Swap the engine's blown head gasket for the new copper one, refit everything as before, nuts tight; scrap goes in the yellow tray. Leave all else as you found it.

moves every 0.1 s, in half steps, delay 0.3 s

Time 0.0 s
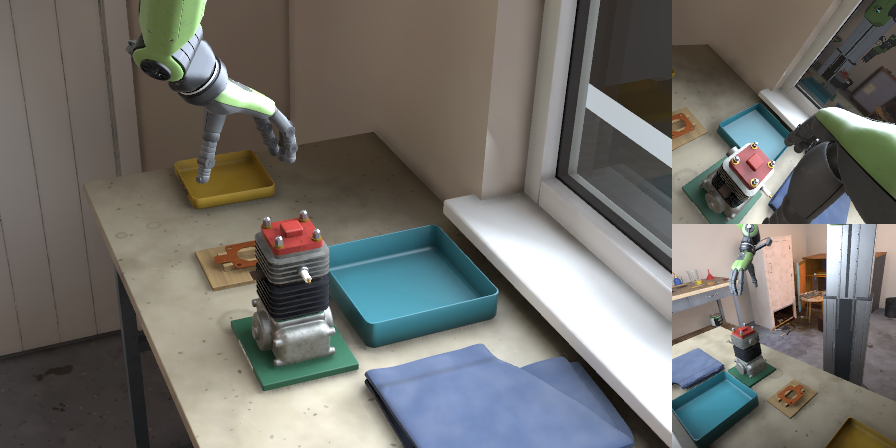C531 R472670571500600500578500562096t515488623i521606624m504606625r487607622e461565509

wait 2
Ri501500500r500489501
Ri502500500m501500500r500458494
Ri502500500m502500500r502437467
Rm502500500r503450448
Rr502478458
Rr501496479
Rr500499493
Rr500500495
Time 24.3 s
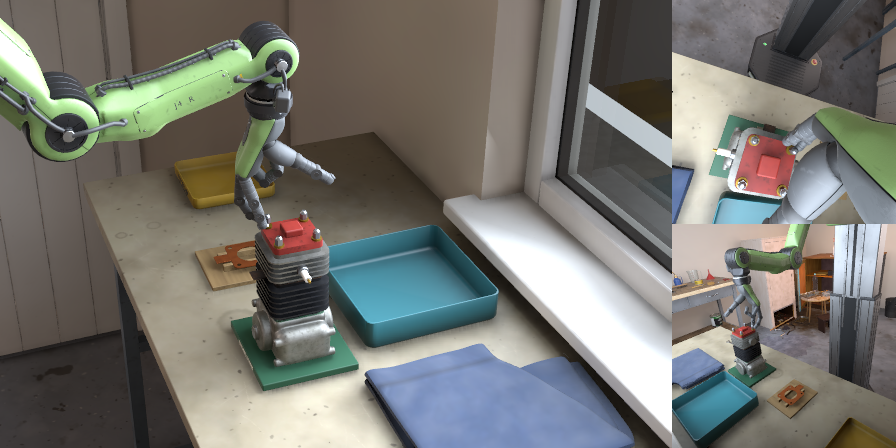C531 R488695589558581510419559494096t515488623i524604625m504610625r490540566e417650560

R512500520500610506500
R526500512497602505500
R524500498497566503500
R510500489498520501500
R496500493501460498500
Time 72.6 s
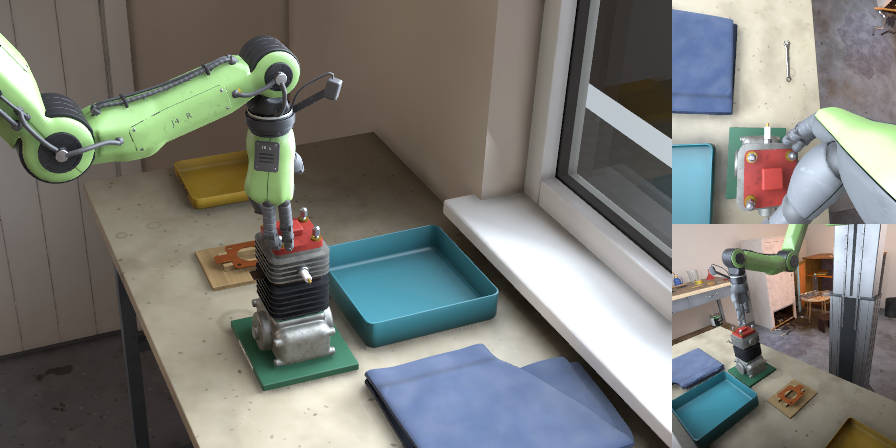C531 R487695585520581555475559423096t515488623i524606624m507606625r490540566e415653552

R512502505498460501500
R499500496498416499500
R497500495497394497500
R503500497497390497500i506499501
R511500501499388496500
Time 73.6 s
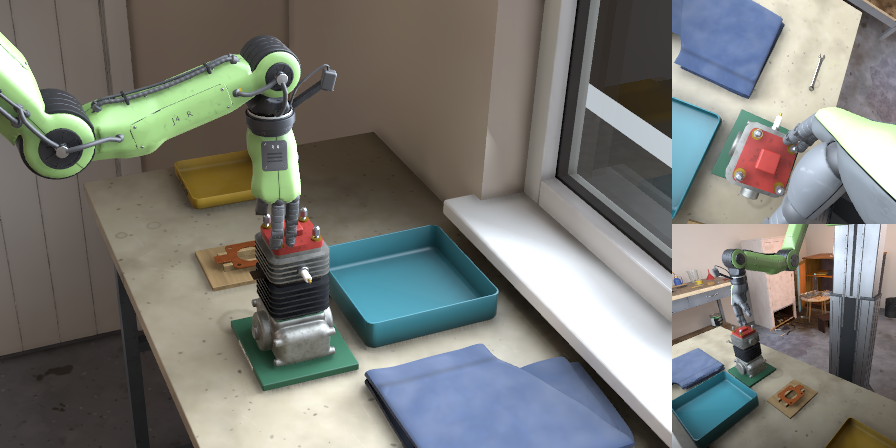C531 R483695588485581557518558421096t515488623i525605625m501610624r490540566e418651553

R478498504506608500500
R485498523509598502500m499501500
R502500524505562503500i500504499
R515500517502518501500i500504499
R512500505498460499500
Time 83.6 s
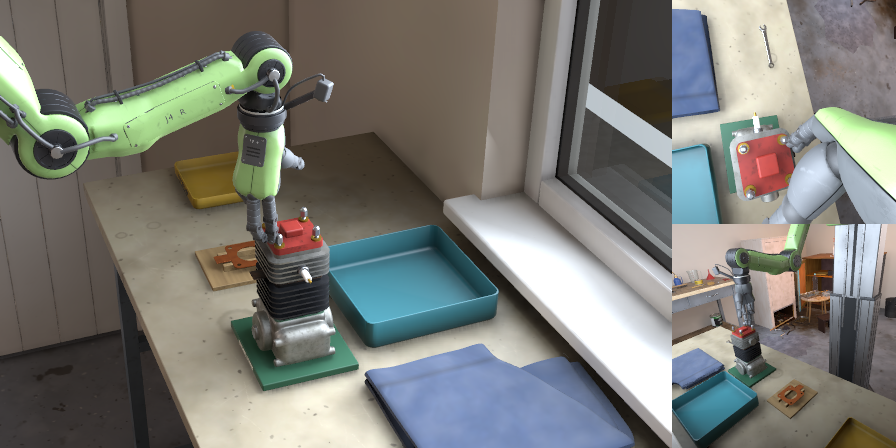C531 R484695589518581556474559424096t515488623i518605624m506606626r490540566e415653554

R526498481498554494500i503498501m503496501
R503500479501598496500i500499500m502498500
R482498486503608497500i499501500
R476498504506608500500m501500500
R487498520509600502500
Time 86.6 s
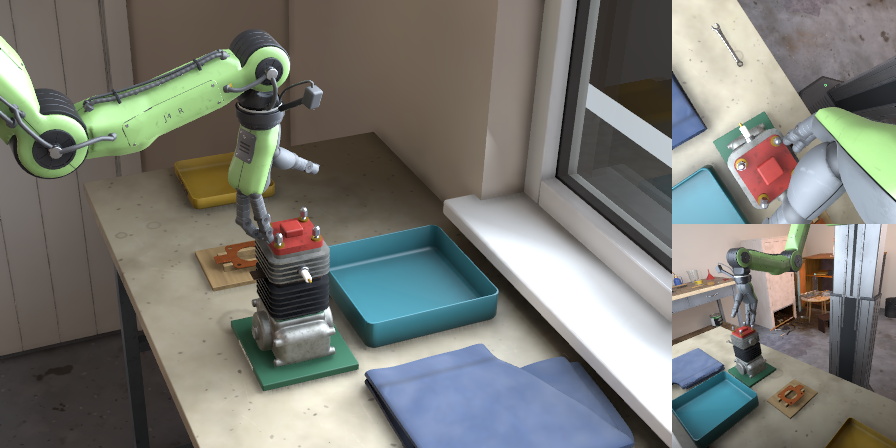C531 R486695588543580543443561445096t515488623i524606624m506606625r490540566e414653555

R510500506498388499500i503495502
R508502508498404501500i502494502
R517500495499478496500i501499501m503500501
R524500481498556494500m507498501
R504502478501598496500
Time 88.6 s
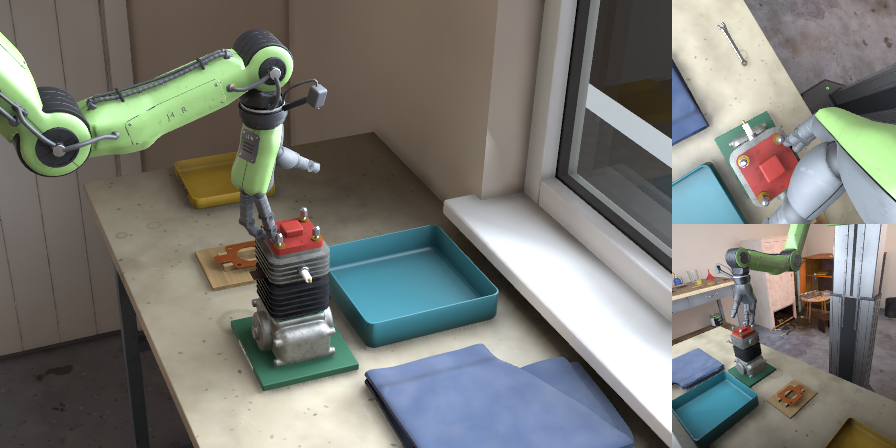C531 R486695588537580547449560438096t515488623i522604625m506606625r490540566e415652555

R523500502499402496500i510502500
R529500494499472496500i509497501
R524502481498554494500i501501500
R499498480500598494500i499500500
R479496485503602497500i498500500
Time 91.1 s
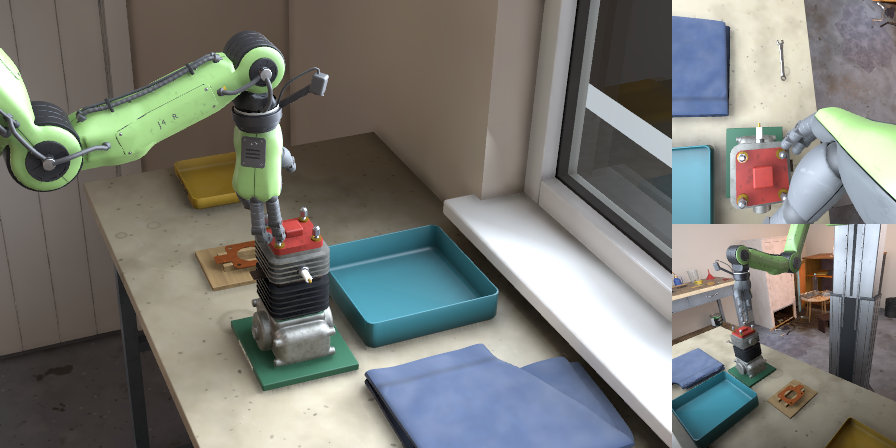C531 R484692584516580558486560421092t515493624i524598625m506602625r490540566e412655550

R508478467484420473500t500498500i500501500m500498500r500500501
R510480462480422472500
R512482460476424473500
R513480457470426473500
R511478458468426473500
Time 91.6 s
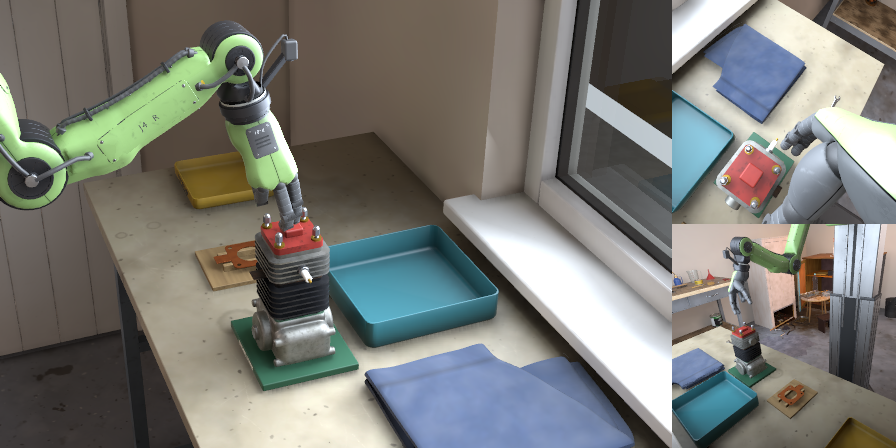C531 R482685579493583555544552427087t515497625i524598626m507599625r490540566e409658542

R511476458464428474500
R511476458462432475500
R510476462463438477500
R508478467466448480500
R508482475473460484500
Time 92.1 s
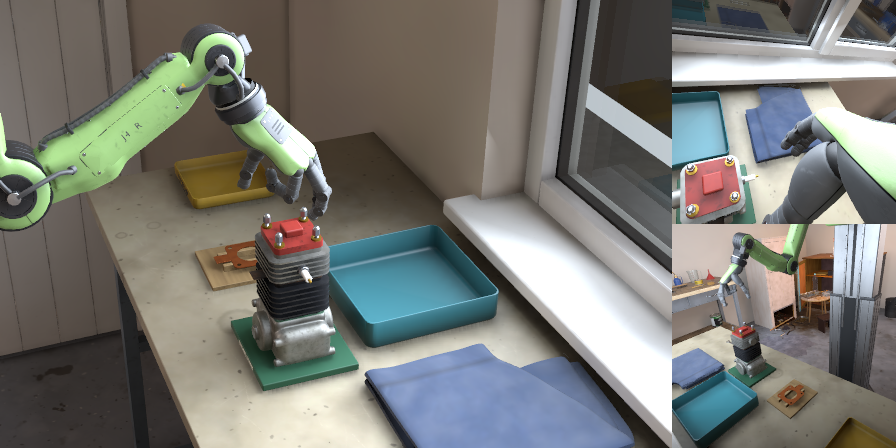C531 R485680566488597519595517473088t515496625i524598626m506598625r490540567e407659532

R504488484480472489500
R502494491490486494500
hold
R500498500500500500500
R501500502
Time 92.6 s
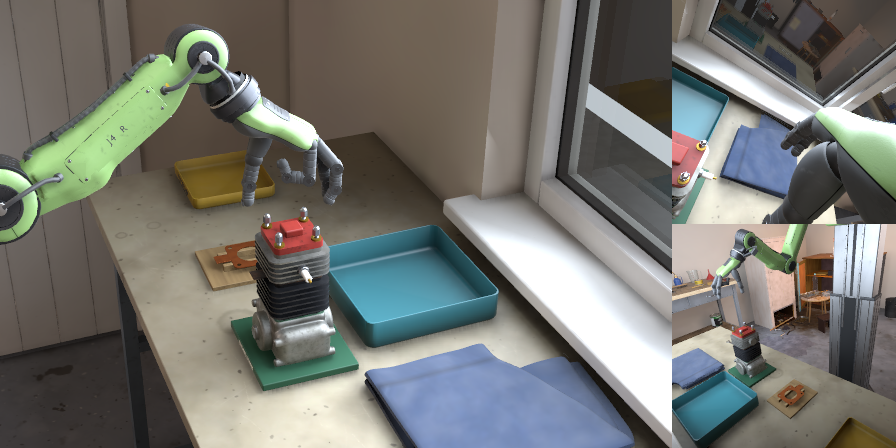C531 R488674557503599489599499514088t515496625i524598626m506598625r490540567e405659525

B500500501
B500500511
B500500528
B500500546
R501500504 B500500556
B500500556
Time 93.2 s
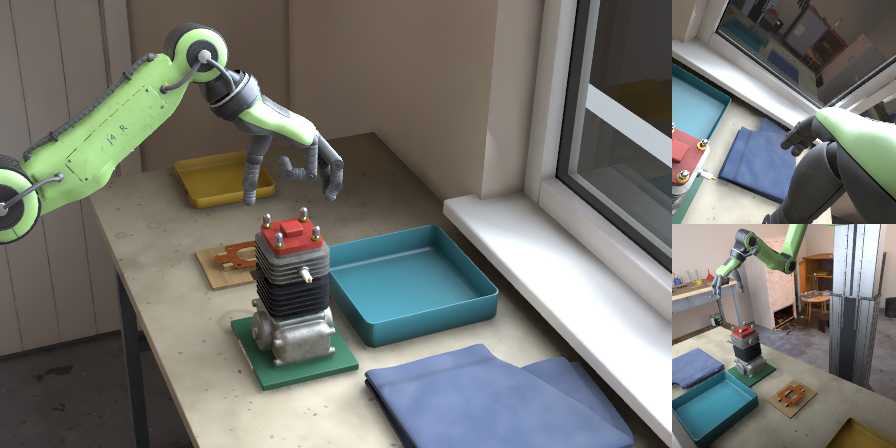C531 R488674559504599488598498517088t515495625i524598626m506598625r490540567e406659525

B500500546
B500500529
hold
R499498496
R499500498
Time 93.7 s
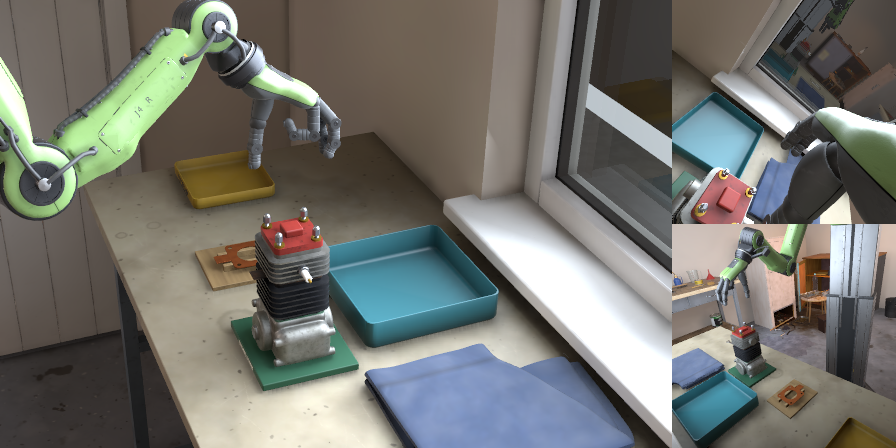C531 R487674586506599489594498535088t515496625i524598626m506598625r490540567e412659537

hold
hold
hold
hold
hold
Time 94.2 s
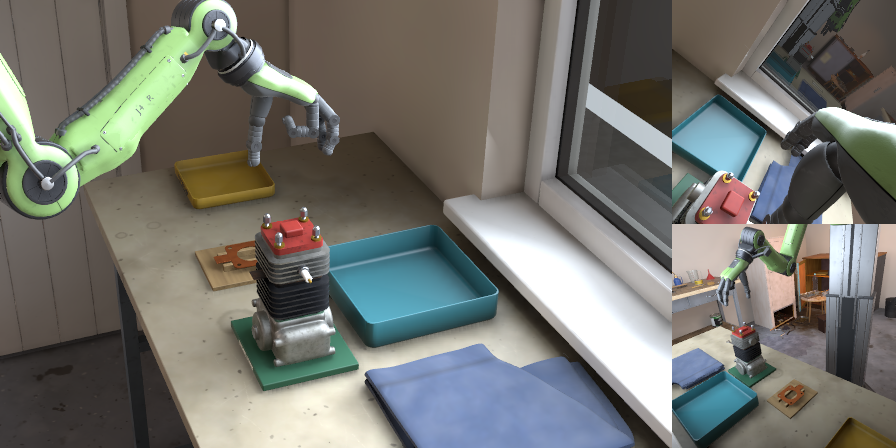C531 R487674587506599489594498535088t515496625i524598626m506598625r490540567e413659538

R500506500e500508500
R500522500e500522500
R500538500e500536500
R500550500e498544499
R500554500e496546499
R500548500e498544499
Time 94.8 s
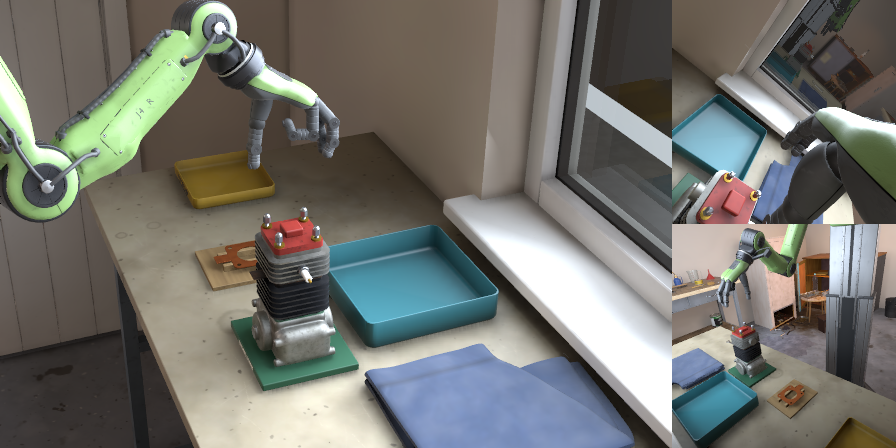C531 R487676587506599489594498535088t515496625i524598626m506598625r490540567e413661538

R498542501e500542500
R499540502e500542500
R500534500e502542501
R500520500e505530503
hold
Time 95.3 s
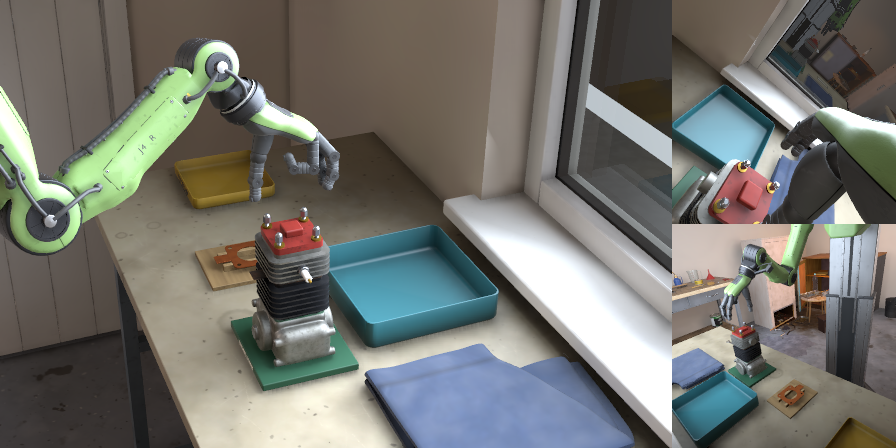C531 R487689587506599489594498535088t515496625i524598626m506598625r490540567e412672538

hold
hold
hold
R501522502500498500500
R501542502500496500500
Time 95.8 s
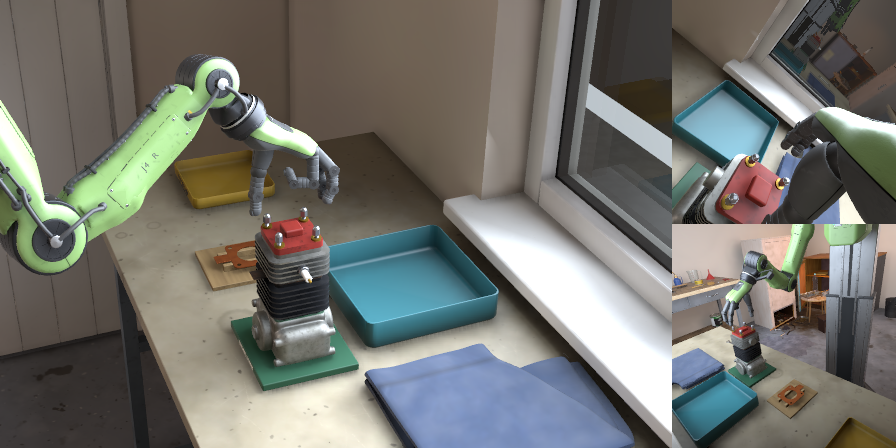C531 R487694587506599489594498535088t515496625i524598626m506598625r490540567e413678538

R500552500500496500500
R500548500500496500500
R498538501
R498528501
hold
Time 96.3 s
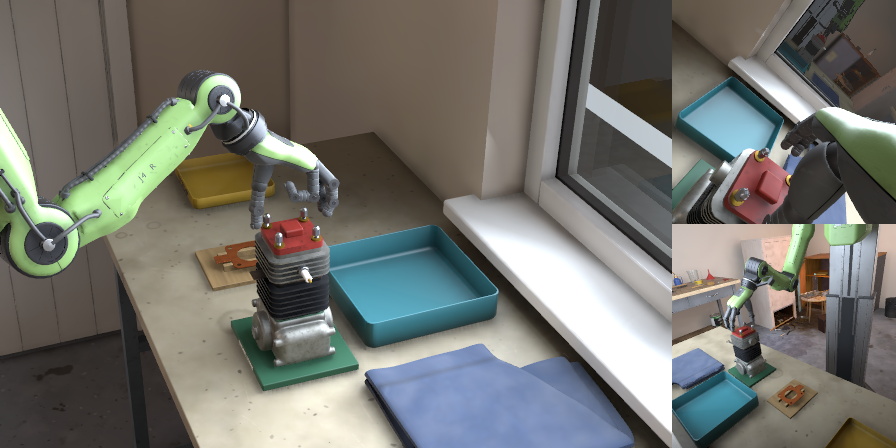C531 R487701587506599489593498537088t515495625i524598626m506598625r490540567e410679537

R500504500
hold
R500500500500500500500
Rt500503500i500497500m500496500
Rt500510500i500489500m500488500
Rt500510500i500489500
Rt500508500i500497500m500495500
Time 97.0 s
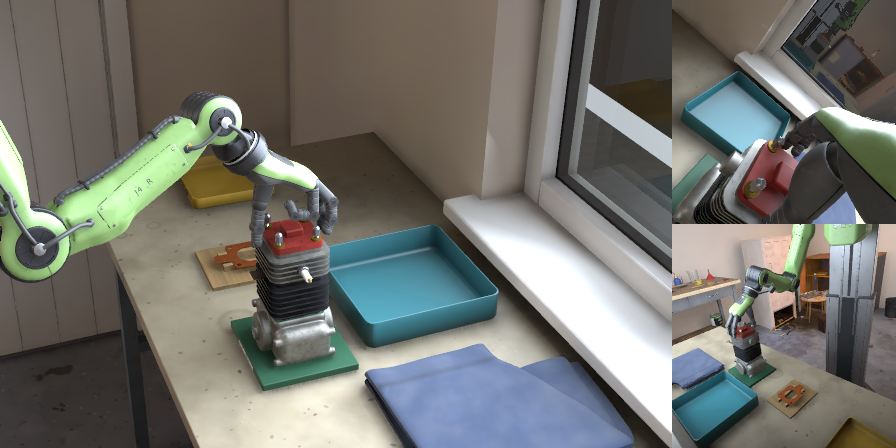C531 R487707587506599490592498538088t515495625i524598626m506598625r490540567e408680537

Rt500498500
Rt500503500i499498500m500498500r500500498
Rt500511500i499494500m500493499r500500497
Rt500517500i499492500m500491499r500500497
Ri500493500r500500497
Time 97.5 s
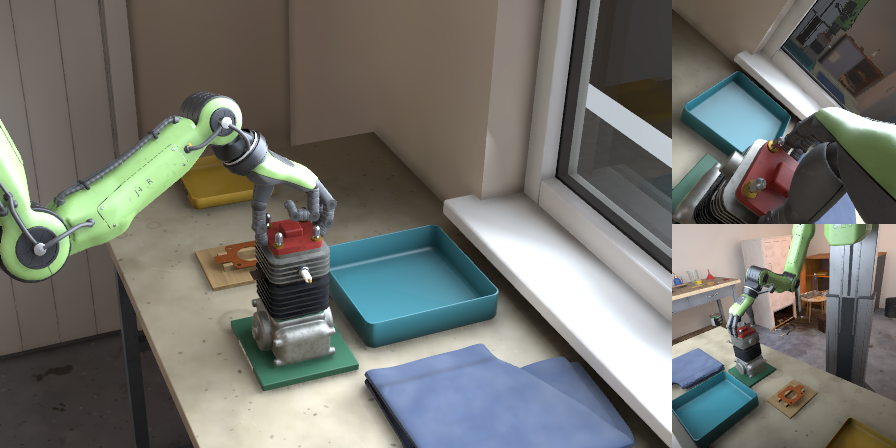C531 R487707587506599490592498538071t515504625i524590626m506589625r490540567e408680537

Rt501517499i500491500m500490499r500500497
Ri500491500r500500497
Rr500500497
Rr500501497
Rt500517499r500501497
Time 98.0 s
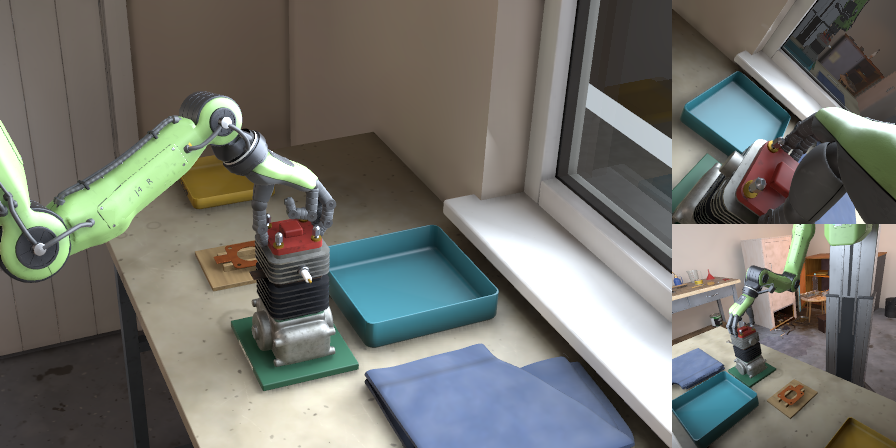C531 R487707587506599490592498538067t515506625i524588626m507587625r490540562e408680537

R500498500
R502496501
Ri500492500m499491499r500501498
R500494500
R498494501
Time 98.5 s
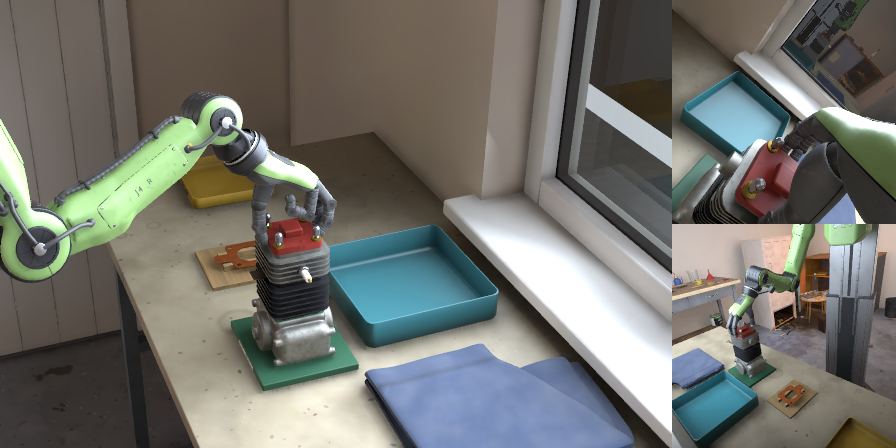C531 R487707587506599490592498538069t515504624i524588626m507587625r490541557e408680537

R498494501
R500494500
R500494500
R500496500500500500500
hold
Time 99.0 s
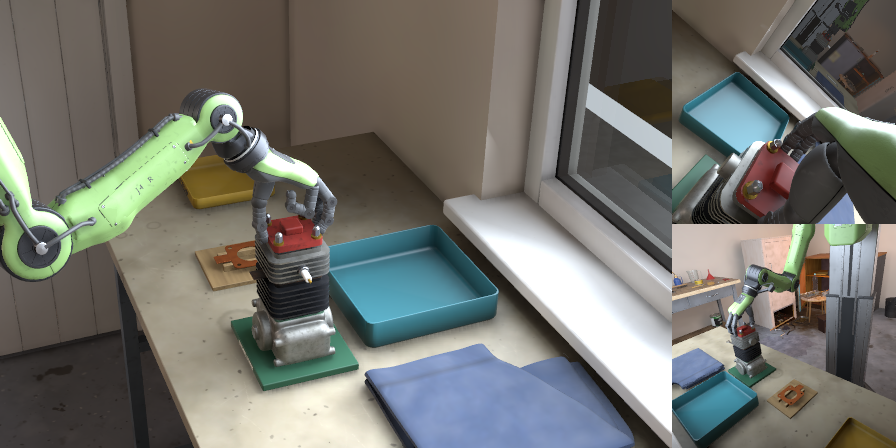C531 R487706587506599489592498538069t515504624i524588626m506587625r490542556e408680537

R500496500
hold
hold
R501494502
R501490502
R499488502
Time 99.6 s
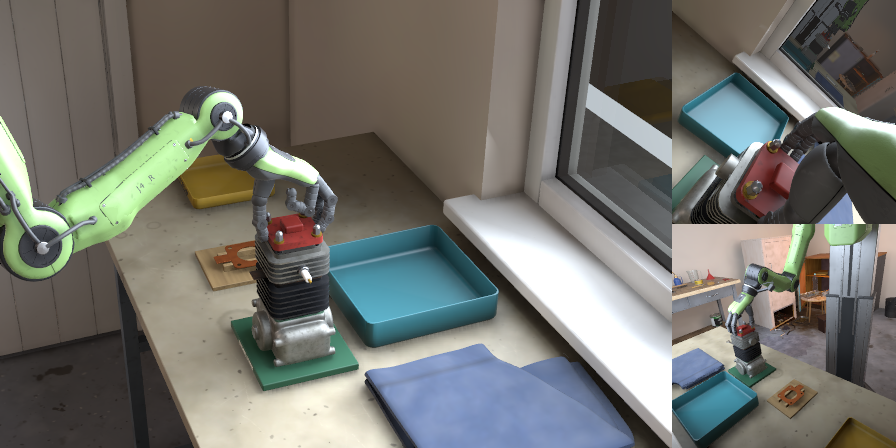C531 R488705587506599489592498538069t515504624i524588626m506587625r490542556e409680537

R498488501
R500486500500500500500
R500486500
R500480500500502500500
R498474501
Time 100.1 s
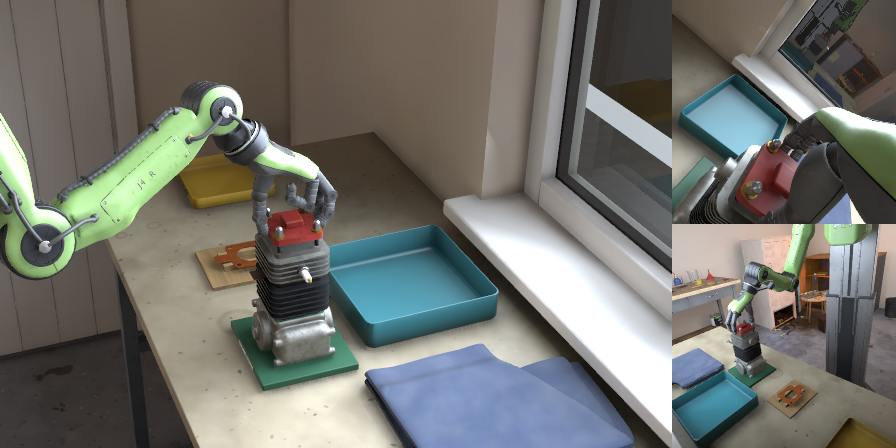C531 R488703587506599489592498538069t515504624i524588626m506587625r490542556e409679538

R490464509500500500500
R479460520501494502500
R463470539501482502500
R449486555499472502500
R442498561499468502500
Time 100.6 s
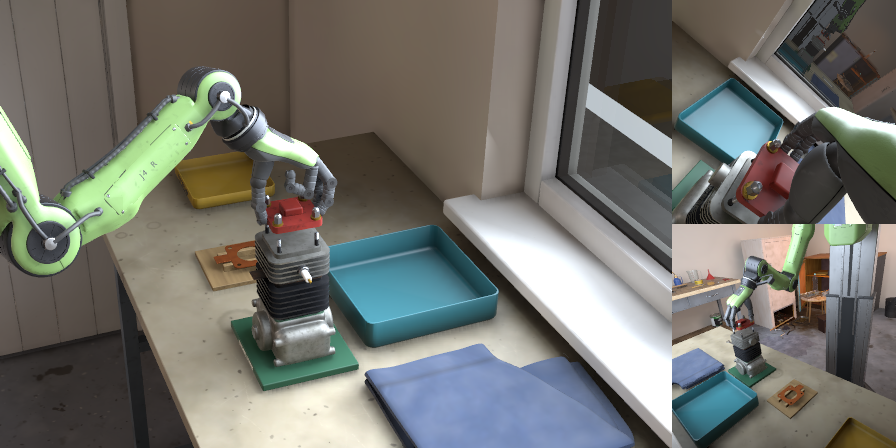C531 R487697588506599489593498538069t515504624i524588626m506587625r490542556e411679539

R440502564501466502500
R442506561500466500500
R446512560502468499500
R458534553502474499500
R472556543502480499500
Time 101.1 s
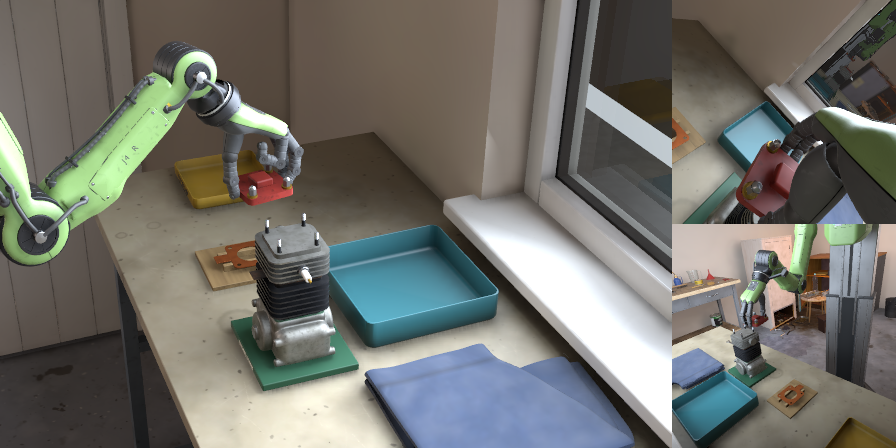C531 R474694601507599490581500558069t515504624i524588626m506587625r490542556e404681550

R485574529
R492580517502496499500
R493582506
R492582502500498500500
R490582503
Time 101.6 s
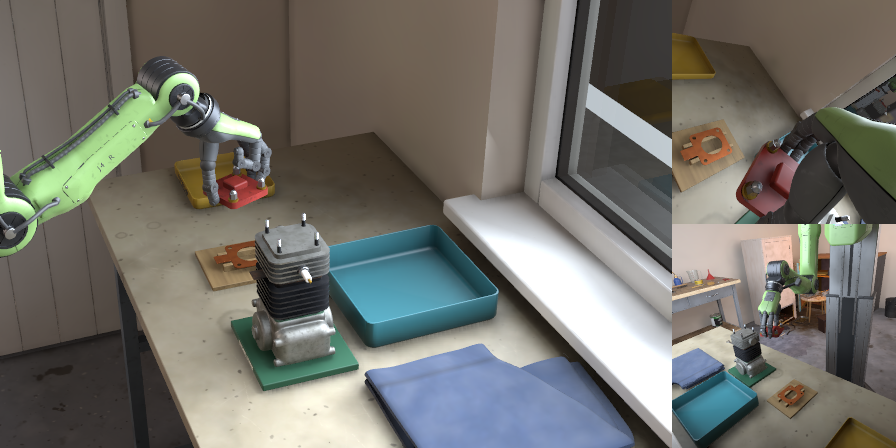C531 R465705613510599493567499574069t515504624i524588626m506587625r490542556e392683557

R490584503
R492584500
R494582500
R496580499
R498580499502502499500
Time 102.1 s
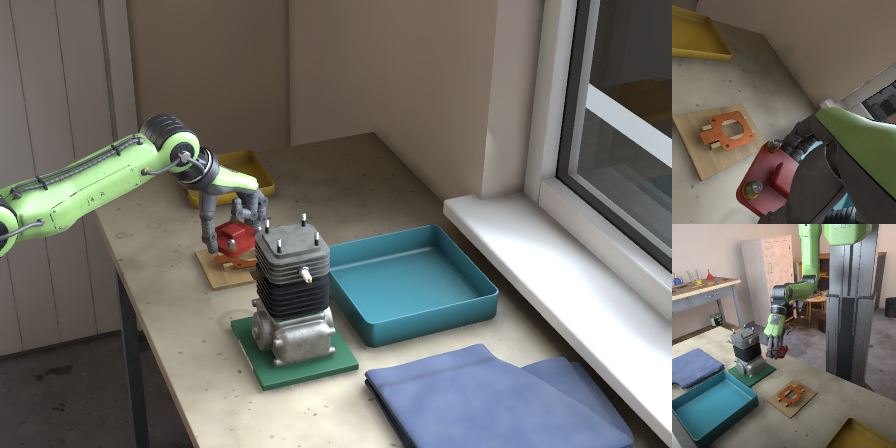C531 R463727614509599493566499575069t515504624i524588626m506587625r490542556e386684554

R498572499
R498560499
R499540498
R499528498500500500500
R499516498
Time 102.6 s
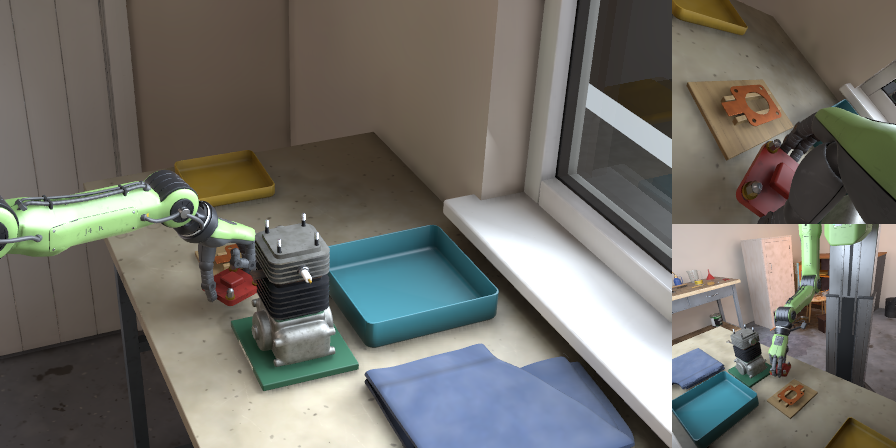C531 R462749614509599493567499574069t515504624i524588626m506587625r490542556e387684554

R498512499
hold
hold
hold
R500506500t500509500i500496500m500495499
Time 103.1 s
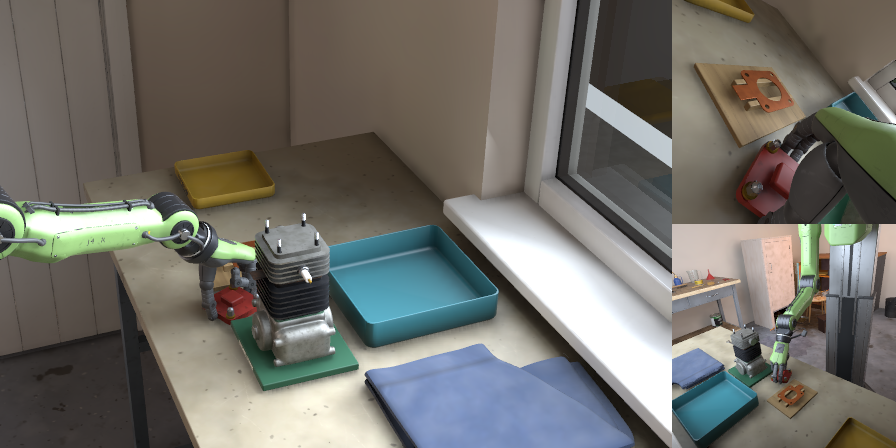C531 R462756614510599493567498574069t515504624i524588626m506587625r490542556e389684555

Rt500501500i500501500m500500501
Rt500499500i500502500m500502500
Rt500498500i500503500m500503500
Rt500496500i500504500m500504499
R497506497t500492500i500508500m500508500r500499503
Rt501491500i500510500m500508500r500499505
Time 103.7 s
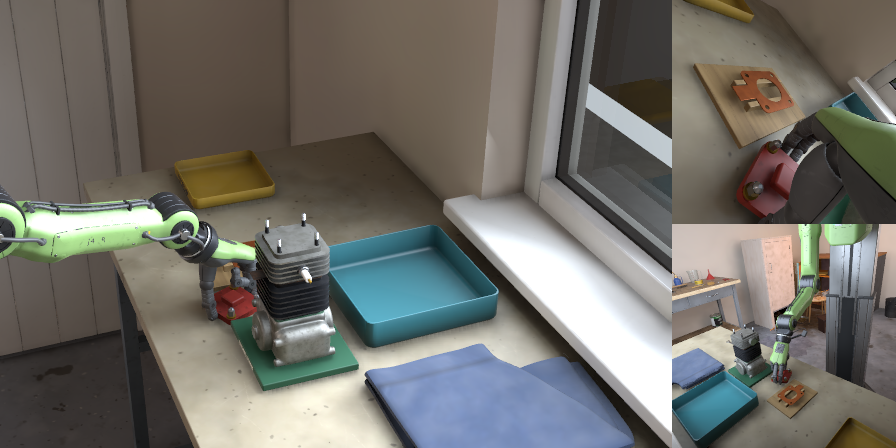C531 R462756614510599494567498574071t515502624i524589625m506589626r490542556e389684555

Rt501492500r500499506
Rr500499506
Rr500499505
Rt500503501i500499500m500499500
Rt500510502i500496501m500495500r500500501
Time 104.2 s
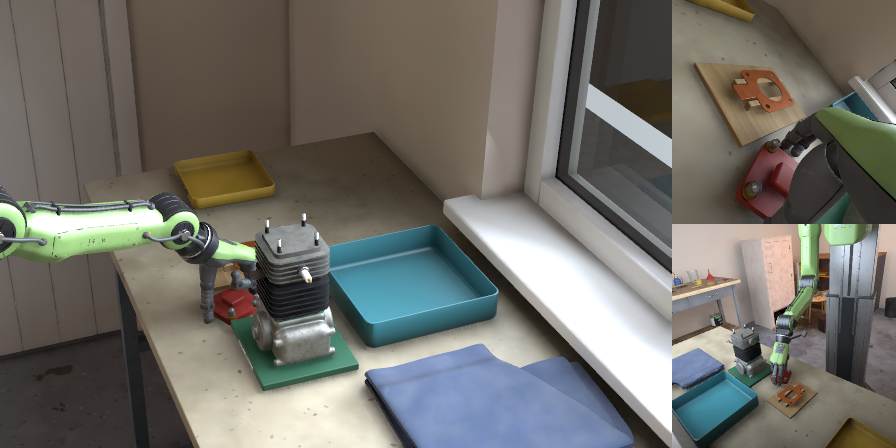C531 R462756614510599493567498574091t515493624i524599626m506598625r490541560e389684555

Rt501517503i499492502m500492500r500500497
Rt501519503i499491502m500492500
Rt501516502r500500497
R500500500t501508501i500497500m500499500r500500497
R500490500t501503500i500500499m500501500
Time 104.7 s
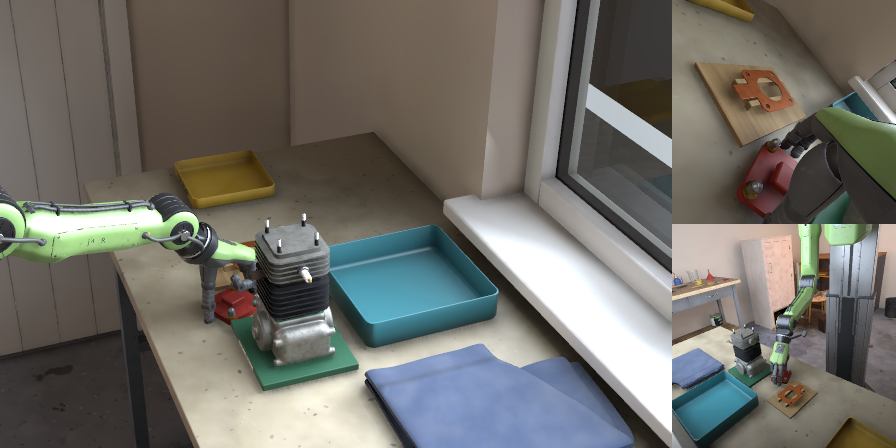C531 R462756614510599493567498574084t514497625i524597626m506594625r490540564e389684555

R501474502t501492498i501505498m500504500r500501497
R501454502t500490498i501506499m500504500r500501499
R498446501m500506500r500499506
R498446499r500499506
R500452500m500503500r500500506
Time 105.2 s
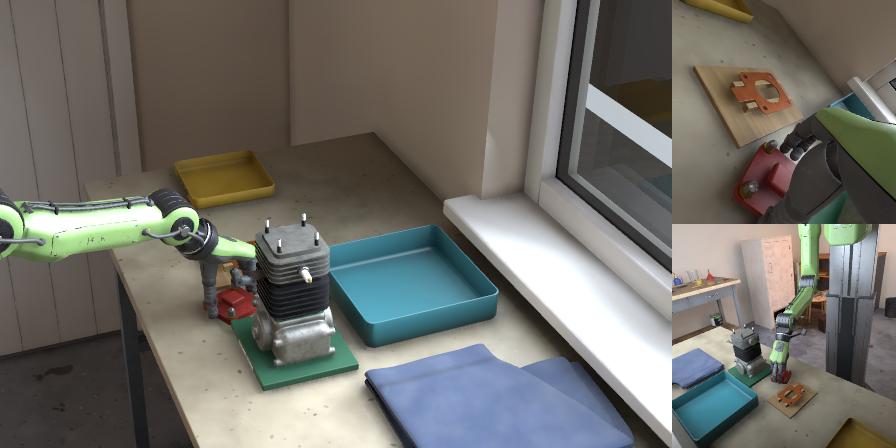C531 R462754614509599493567499574074t515504626i523593626m506592625r490540559e388684555

R502462499
R500476500
hold
R498498501
hold
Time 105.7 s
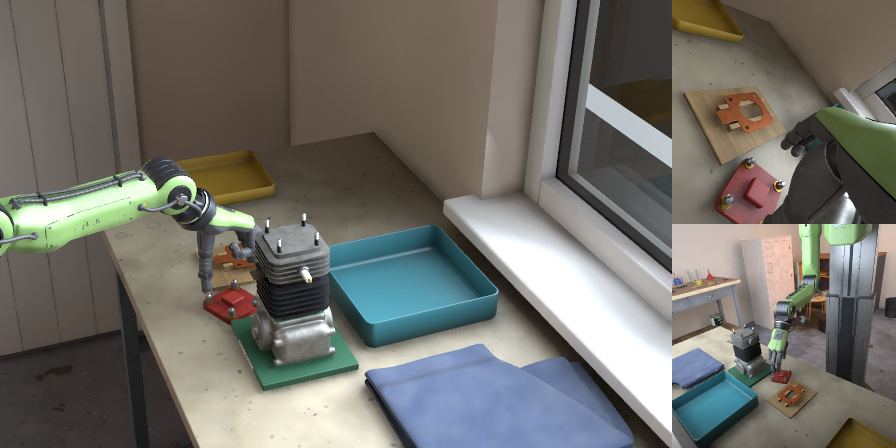C531 R462741614510599494567498574088t515495625i524598626m506598625r490540566e385684553

hold
hold
hold
R502500501
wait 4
Rt500498500i499502500m500501500r500499505
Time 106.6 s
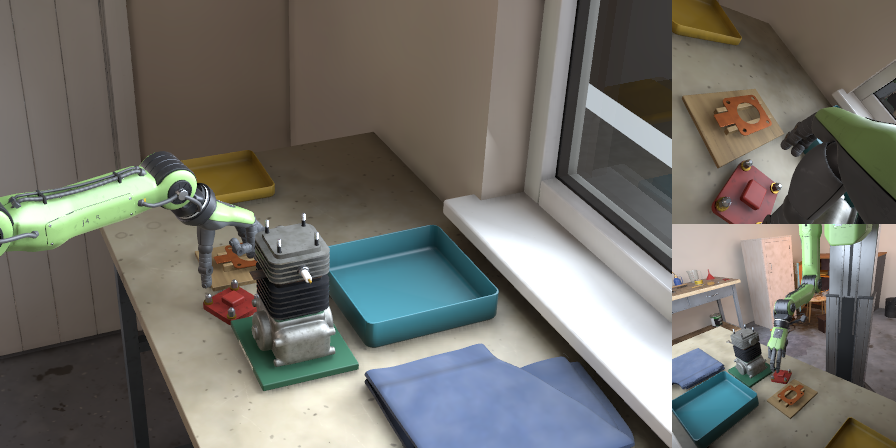C531 R462739614509599494567498574088t515495625i524598626m506598625r490540566e385684553

Rt500496499i498505499m499504500r499500524
Rt500494499i497505499m498507500r498526550
Rt500495499i498505499m498507500r498554549
Rr498564527
Rr499542505
hold
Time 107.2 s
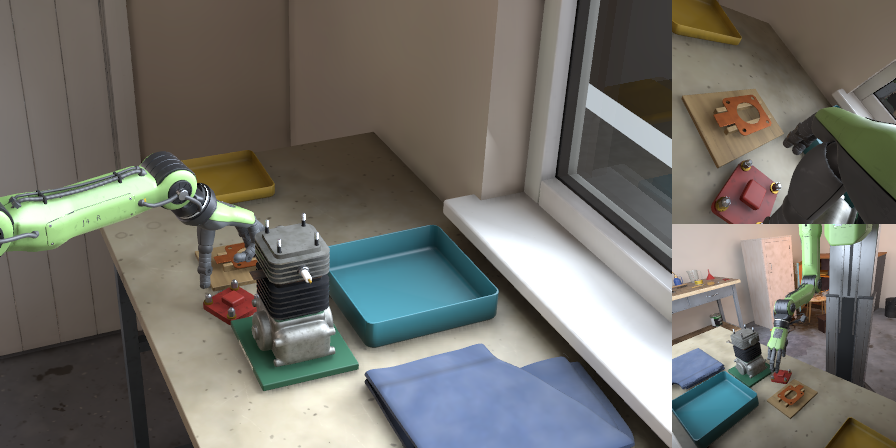C531 R462739614509599494567498574096t515490624i521604625m505604626r489550607e385684553

Rt500499500r500506499
R502490501
R505470505
R508444508
R510422508501500502500
